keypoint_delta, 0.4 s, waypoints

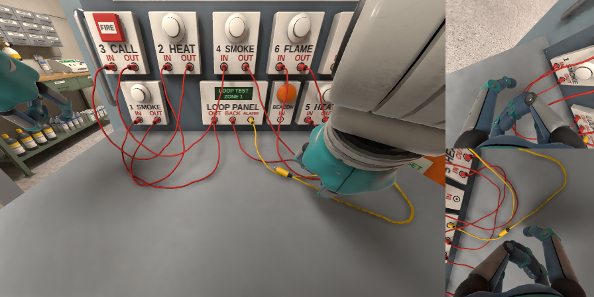R 165 157 180, 35 77 53, -43 64 -64, 0, tips 0 24 79, 17 0 123, 0 -6 96, -16 0 123. L -326 99 270, -23 78 59, -29 -63 72, 0, tips 0 -24 79, 17 0 124, 0 6 96, -17 0 124. Base. Head 0 32. Camera 247, 0 53 85, 100 0 0

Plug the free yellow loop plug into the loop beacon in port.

R537515503429500526443500522t500500504i499500500m500494491r500500500 L500500500t500500505i500500500m500507489r500500500 B500500500
